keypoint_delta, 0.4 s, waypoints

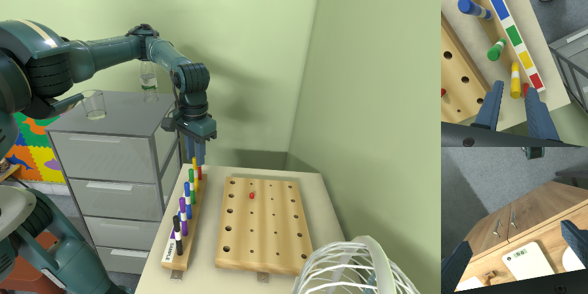R -314 171 -75, 0 100 0, 38 0 92, 110. L -58 378 535, 0 100 0, -70 0 72, 28. Base. Camera 483, 1 54 84, 100 -2 0

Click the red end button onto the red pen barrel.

R500500500 L515476497501500499501499499 B500500500
